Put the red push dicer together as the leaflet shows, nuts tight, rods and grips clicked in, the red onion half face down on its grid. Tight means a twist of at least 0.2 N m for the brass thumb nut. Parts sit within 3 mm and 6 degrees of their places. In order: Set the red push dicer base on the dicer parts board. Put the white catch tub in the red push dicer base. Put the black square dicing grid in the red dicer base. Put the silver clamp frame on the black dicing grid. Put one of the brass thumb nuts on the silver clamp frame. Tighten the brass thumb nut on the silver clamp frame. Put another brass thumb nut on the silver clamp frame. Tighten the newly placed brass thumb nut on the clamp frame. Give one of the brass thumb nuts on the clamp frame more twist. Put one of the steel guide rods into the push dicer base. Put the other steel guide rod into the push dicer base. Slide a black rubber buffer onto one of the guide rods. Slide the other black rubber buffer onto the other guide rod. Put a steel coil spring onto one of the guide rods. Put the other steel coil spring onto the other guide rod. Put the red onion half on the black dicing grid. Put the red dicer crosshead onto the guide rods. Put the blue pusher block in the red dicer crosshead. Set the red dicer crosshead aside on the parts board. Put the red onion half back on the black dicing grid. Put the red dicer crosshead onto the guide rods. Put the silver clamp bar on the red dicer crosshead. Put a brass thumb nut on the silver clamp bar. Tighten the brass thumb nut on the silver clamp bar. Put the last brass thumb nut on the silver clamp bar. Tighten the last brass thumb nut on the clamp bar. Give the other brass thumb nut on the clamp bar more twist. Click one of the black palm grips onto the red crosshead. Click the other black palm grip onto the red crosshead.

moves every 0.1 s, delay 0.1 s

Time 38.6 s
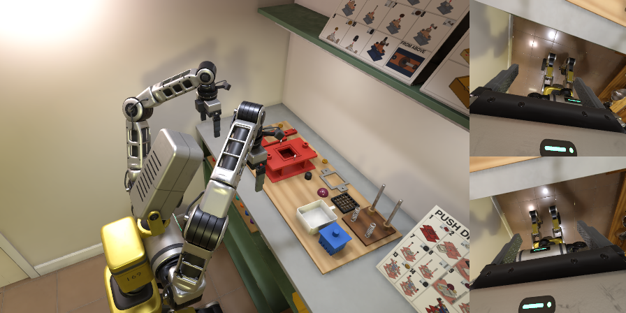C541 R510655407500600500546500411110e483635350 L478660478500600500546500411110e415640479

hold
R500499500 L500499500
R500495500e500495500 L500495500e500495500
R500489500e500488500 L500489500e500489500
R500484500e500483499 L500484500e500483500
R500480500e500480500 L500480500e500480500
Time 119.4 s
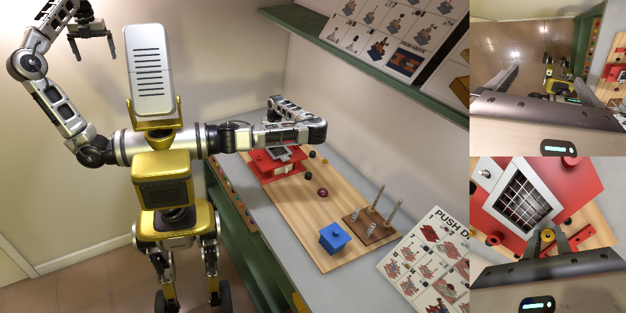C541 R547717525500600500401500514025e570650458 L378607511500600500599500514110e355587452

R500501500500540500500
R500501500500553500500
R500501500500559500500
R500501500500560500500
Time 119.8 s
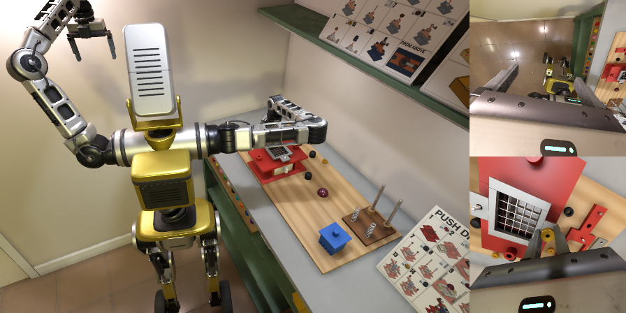C541 R547717525500600500428500570025e570650458 L378607511500600500599500514110e355587452

R500501500500560500500e501503499
R500501500500560500500
R500501500500559501500
R500501500500559501500
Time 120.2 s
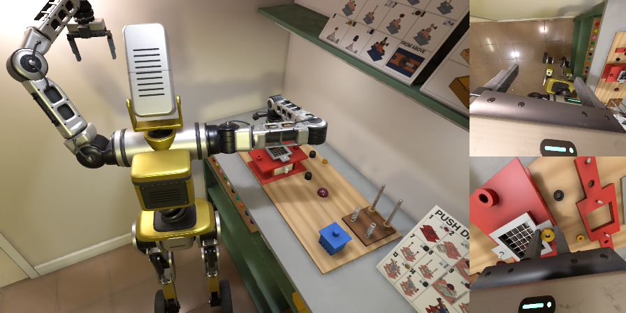C541 R547717525500600500509500600024e570650458 L378607511500600500599500514110e356587452

R500501500500560500500
R500501500500560500500
R500501500500559500500
R500501500500559500500
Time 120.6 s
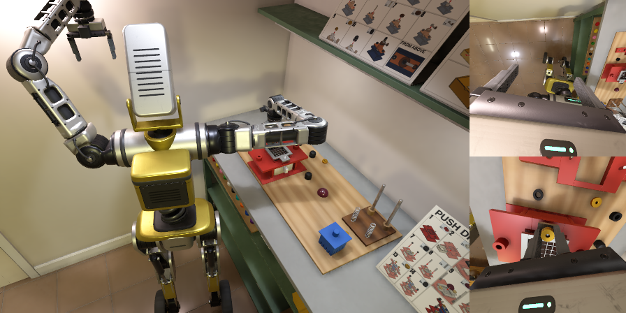C541 R547717525500600500583500556024e570650458 L378607511500600500599500514110e356587452

R500501500500559501500
R500501500500560501500e501503499
R500501500500560500500
R500501500500559500500
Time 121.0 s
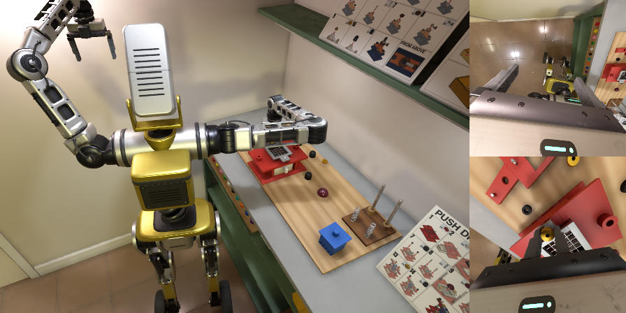C541 R547717525500600500596500472024e570650458 L378607511500600500599500514110e355587452

R500501500500559501500
R500501500500560501500
R500501500500560500500
R500501500500559500500
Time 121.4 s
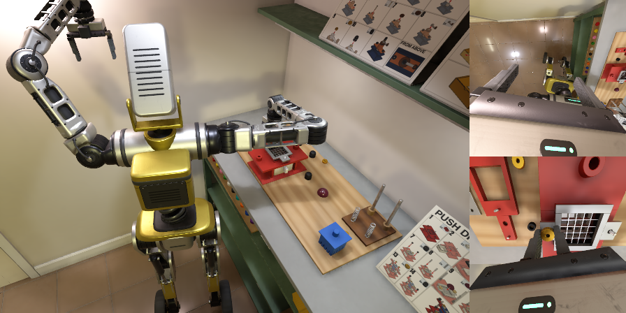C541 R547717525500600500539500408024e570650458 L378607511500600500599500514110e355587452

R500501500500559500500
R500501500500559501500
R500501500500559501500
R500501500500555500500e501503499
